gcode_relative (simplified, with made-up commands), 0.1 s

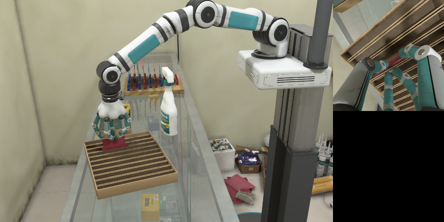R 726 251 94, 2 -7 -100, -26 96 -7, 15, tips 0 -14 146, 43 -14 146, 10 13 147, -10 13 147, -43 -14 147. Base. Camera 588 1429 696, -5 -92 -40, -100 7 -2

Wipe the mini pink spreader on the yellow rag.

G91 G1 X-0.1 Y-0.1 Z-6.1
